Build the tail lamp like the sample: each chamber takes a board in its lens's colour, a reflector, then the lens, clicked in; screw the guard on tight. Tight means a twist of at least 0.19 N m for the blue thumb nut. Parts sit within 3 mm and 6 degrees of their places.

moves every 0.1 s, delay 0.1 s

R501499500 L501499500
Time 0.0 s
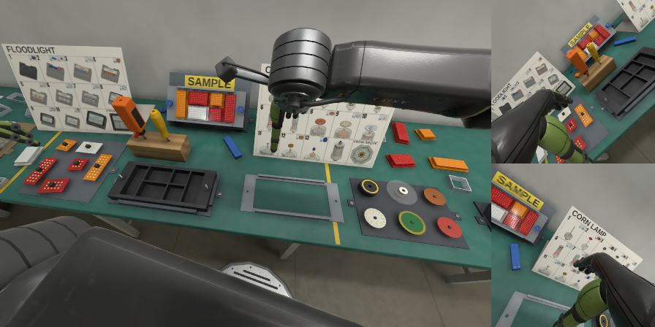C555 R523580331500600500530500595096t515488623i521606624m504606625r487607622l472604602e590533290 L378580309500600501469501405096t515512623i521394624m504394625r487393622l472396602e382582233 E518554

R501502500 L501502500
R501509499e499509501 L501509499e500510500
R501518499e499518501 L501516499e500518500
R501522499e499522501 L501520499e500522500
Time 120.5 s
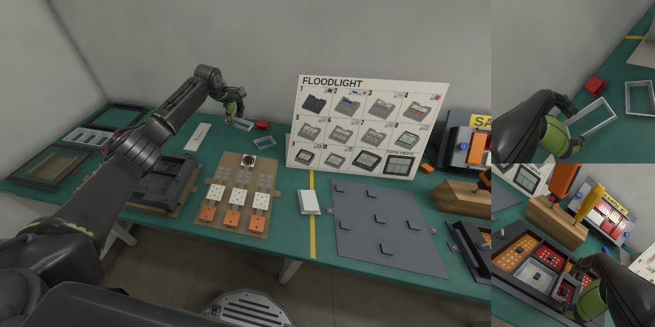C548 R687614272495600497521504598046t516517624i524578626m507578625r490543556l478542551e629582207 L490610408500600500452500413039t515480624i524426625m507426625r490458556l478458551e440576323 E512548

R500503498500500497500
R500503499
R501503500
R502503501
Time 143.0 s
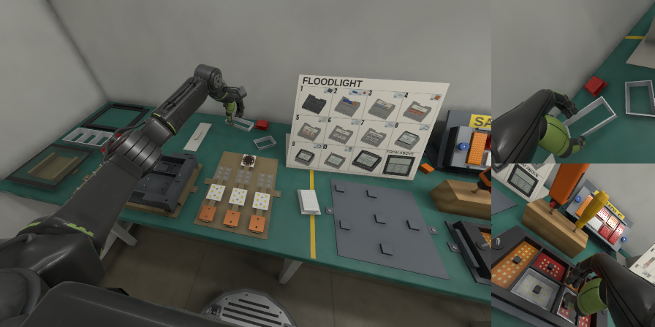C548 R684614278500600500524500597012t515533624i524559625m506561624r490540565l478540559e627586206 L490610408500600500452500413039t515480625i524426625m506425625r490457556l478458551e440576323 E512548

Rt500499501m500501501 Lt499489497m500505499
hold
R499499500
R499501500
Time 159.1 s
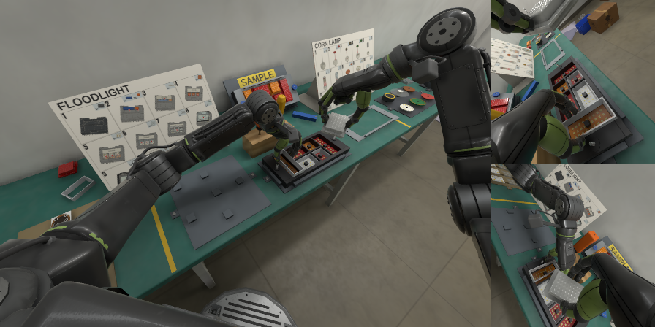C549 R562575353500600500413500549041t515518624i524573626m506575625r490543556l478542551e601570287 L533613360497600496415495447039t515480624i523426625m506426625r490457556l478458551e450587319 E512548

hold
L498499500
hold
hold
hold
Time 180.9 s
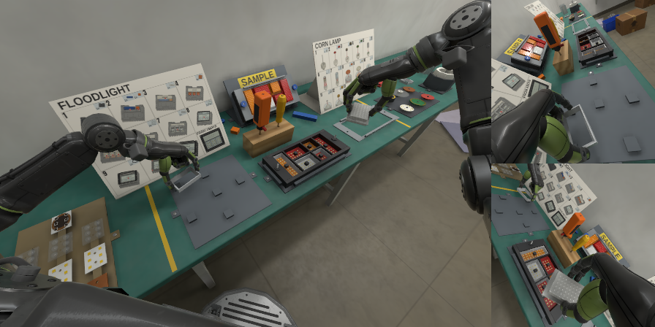C548 R582575366501600500413501549041t515518624i524573626m506576625r490543556l478542551e600558291 L460609337516597483433498425051t515498624i515409625m506455563r490457556l478458550e383583277 E512548

L553498520500505500500
L552498519500505500500
L550498519501504500500
R500498498 L551498520501504500500
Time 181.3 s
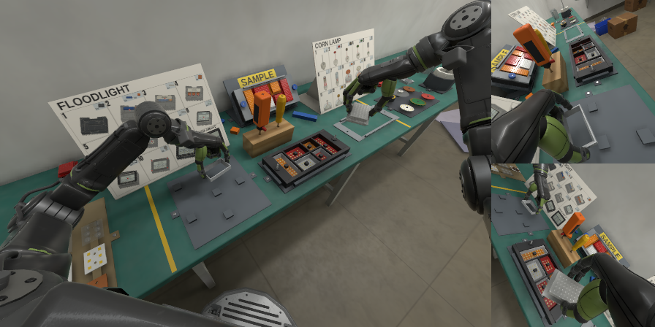C549 R582575366501600500413501549041t515518624i524573626m506576625r490543556l478542551e599558291 L481609346515597482428498431051t515498624i515409625m506455563r490457556l478458550e402594296 E512548

L550499520500504500500
L550499520500505499500
L550499520501505499500
L551499520501504500500
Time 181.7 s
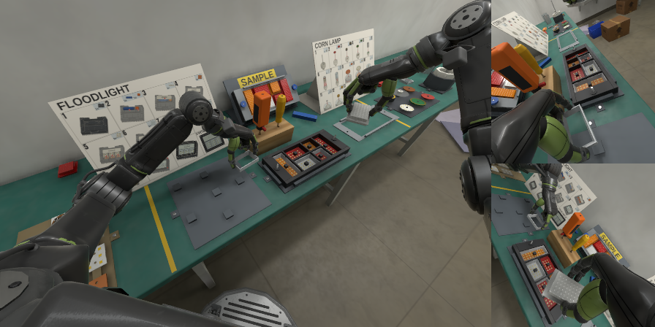C549 R582575366501600500413501549041t515518624i524573626m506576625r490543556l478542551e599558291 L503609355513597480423497436051t515498624i515409625m506455563r490457556l478458550e423595309 E512548

L550499520501504500500
L549499520501504499500
L548499520500504499500
L548500520500504499500
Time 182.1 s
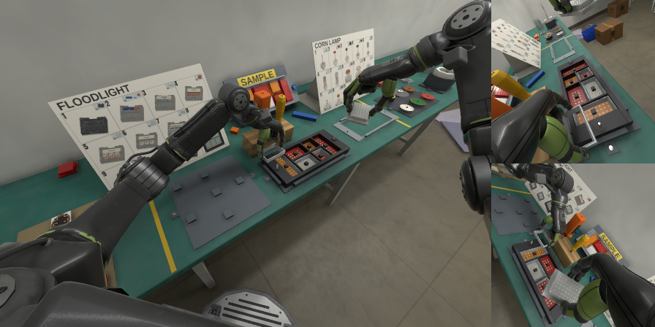C549 R582575366501600500413501549041t515518624i524573626m506576625r490543556l478542551e599558291 L525609364512597479419497441051t515498624i515409625m506455563r490457556l478458550e445590317 E512548

L547502520501504499500
L534508514501503499500
L520512508
L507509504501500499500
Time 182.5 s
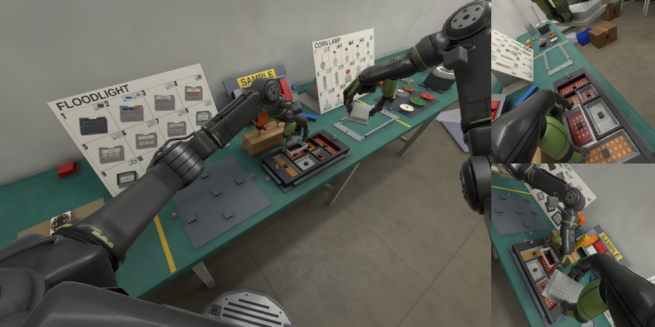C549 R582575366501600500413500549041t515518624i524573626m506576625r490543556l478542551e599558291 L544611372510597478415497447051t515498624i515409625m506455563r490457556l478458550e466580319 E512548

hold
hold
hold
L499499499500500500500
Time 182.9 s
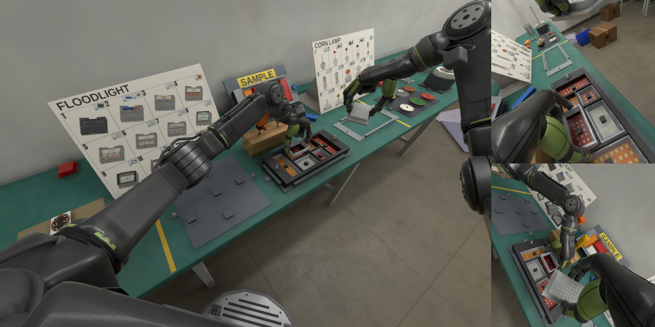C549 R582575366501600500413501549041t515518624i524573626m506576625r490543556l478542551e599558291 L547613373511597478415498447051t515498624i515409625m506455563r490457556l478458550e469580319 E512548

hold
hold
R498498499
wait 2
R498499499
hold
L498497498
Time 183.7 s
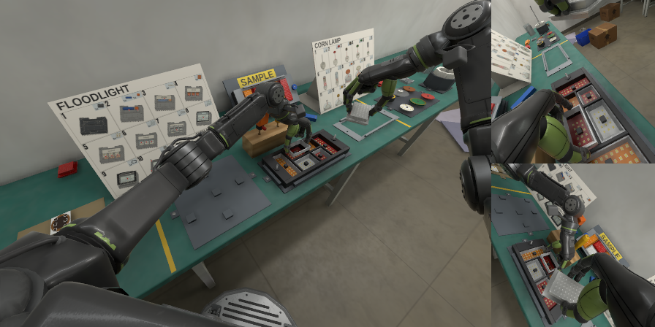C549 R582575366501600500413500549041t515518624i524573626m506576625r490543556l478542551e599558291 L547614373511597478415497447051t515498624i515409625m506455563r490457556l478458550e469580319 E512548

L497493495499500501500
L496492494
Rt502511498i499495498m500492498
hold
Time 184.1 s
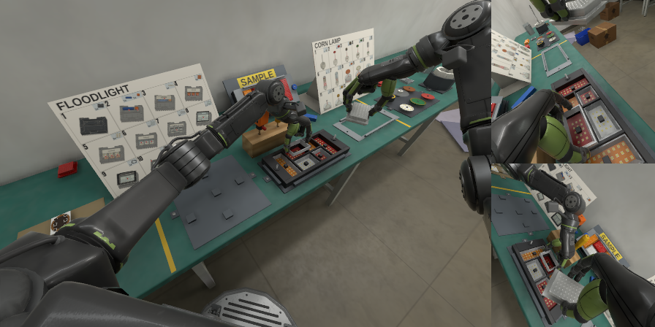C549 R582575366501600500413500549041t515518624i524573626m506576625r490543556l478542551e599558291 L546612372510597478415496447051t515498624i515409625m506455563r490457556l478458550e468580319 E512548

hold
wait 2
L499498499
L498498499
Rt500512499i500495500m500493499
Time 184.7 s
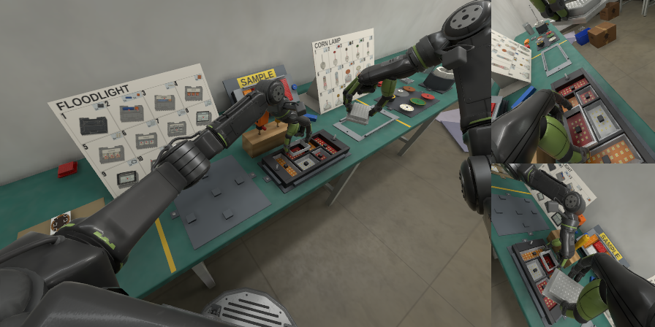C549 R582575366501600500413500549041t516518624i523573625m506575625r490543556l478542551e599558291 L546612372510597477415496447051t515498624i515409625m506455563r490457556l478458550e468580319 E512548

Lt499489501i501512501
hold
hold
L498499499500499500500
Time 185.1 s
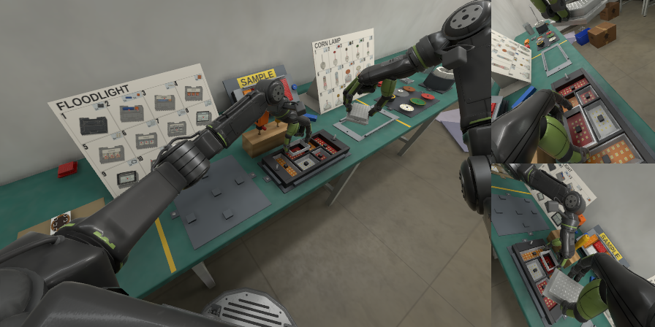C549 R582575366501600500413500549041t515519625i524573626m506576626r490543556l478542551e599558291 L546612372510597477415496447051t514498625i515410626m506455563r490457556l478458550e468580319 E512548

L499500499499498502500
L501501499498498505500t501488500i501511500
L502501500499498504500
L501502502
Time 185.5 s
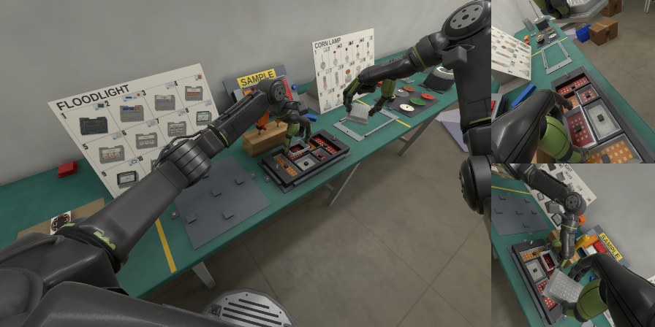C549 R582575366501600500413500549041t515519625i524573626m506576626r490543556l478542551e599558291 L546612372507597476417492445051t513498625i515410626m506455563r490457556l478458550e470578319 E512548

L499503503
L499503503
L499502501501500500500e501495501
L499501498504500500500t502488501e493499503
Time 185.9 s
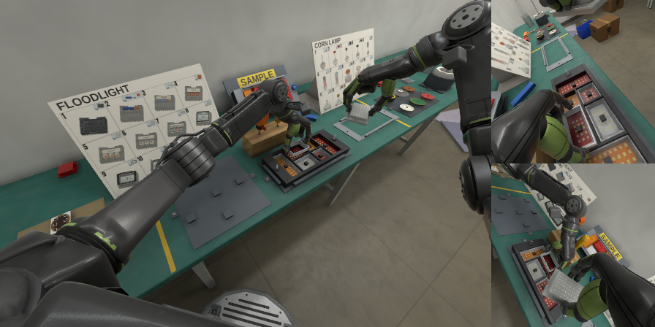C549 R582575366501600500413500549041t515519625i524573626m506576626r490543556l478542551e599558291 L546614373506597476417491444051t514498624i516410626m506455563r490457556l478458550e471577319 E512548

L498501496505500500500
hold
hold
hold
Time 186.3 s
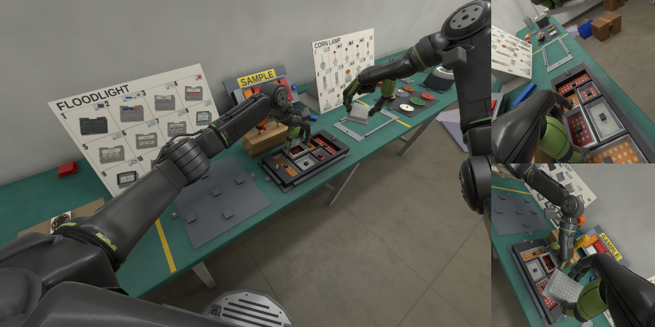C549 R582575366501600500413500549041t515519625i524573626m506576626r490543556l478542551e599559291 L546615373505598480417493444051t515498625i516410626m506455563r490457556l478458550e468578319 E512548

L499493499
L499489499
L499489497498501500500
L499493496495502500500
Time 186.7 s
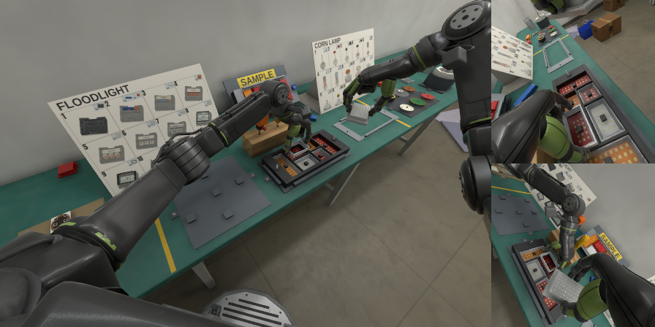C549 R582575366501600500413500549041t515519625i524573626m506576626r490543556l478542551e599558291 L546613373505598480417493444051t515498625i516410626m506455563r490457556l478458550e468577320 E512548

L499496497
hold
hold
hold
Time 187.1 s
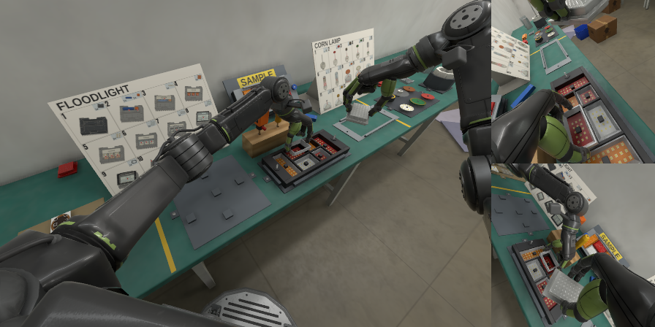C549 R582575366501600500413500549041t515519625i524573626m506576626r490543556l478542551e599558291 L546611372505597476416491446051t515498625i516410626m506455563r490457556l478458550e470575320 E512548

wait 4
L497500499500500498500
L495502498500499496500
L495503499500499496500
L498503501
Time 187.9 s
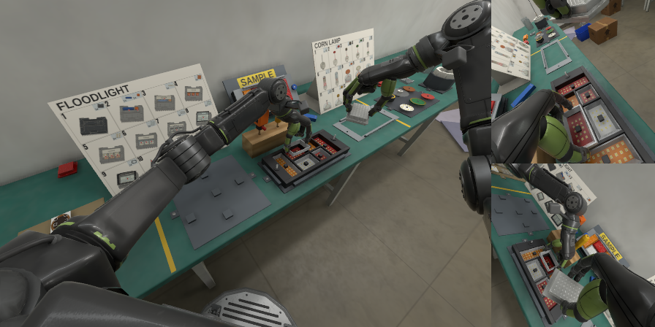C549 R582575366500600500413500549041t515519625i524573626m506576626r490543556l478542551e599558291 L546612372508597476417493445051t515498625i516410626m506455563r490457556l478458550e467577320 E512548

L500503503
L501502503
L500502503
Rt501511498m500492497 L499502501
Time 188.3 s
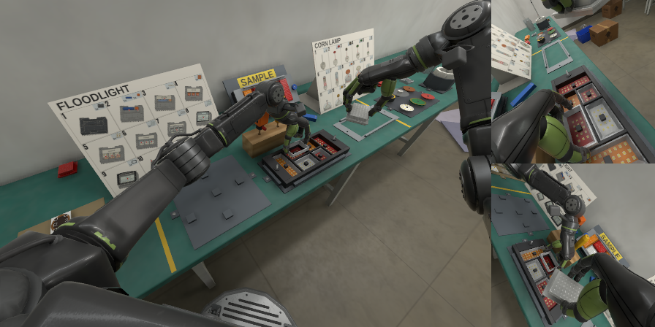C549 R582575366501600500413500549041t515519625i524573626m506576626r490543556l478542551e599558291 L546614373509597476417494445051t515498625i516410626m506455563r490457556l478458550e468578320 E512548

L498502498503500500500
L498502496505500500500
L499500497
hold
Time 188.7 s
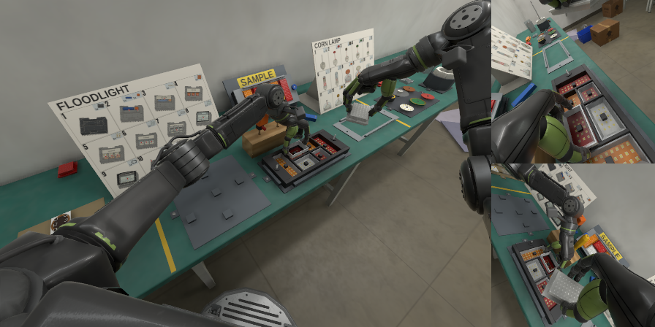C549 R582575366501600500413500549041t515518625i524573626m507575625r490543556l478542551e599558291 L546615373509597480417496445051t515498625i516410626m506455563r490457556l478458550e467580319 E512548

Lt502488500i500511500
hold
Lt501492500i500507500
Lt499498500i500502500
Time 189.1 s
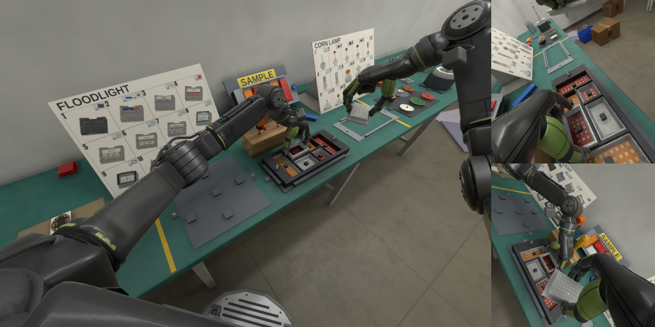C549 R582575366501600500413500549041t515518625i524573626m507575625r490543556l478542551e599558291 L546615373509598480416497445051t516498625i515410625m506455563r490457556l478458550e467580319 E512548

Lt499502500i501499500
Lt499504500i501497500
Lt499506500i500493500m500500501r500500501l500500501
Lt500506500i500493500m500501505r500500503l500501503
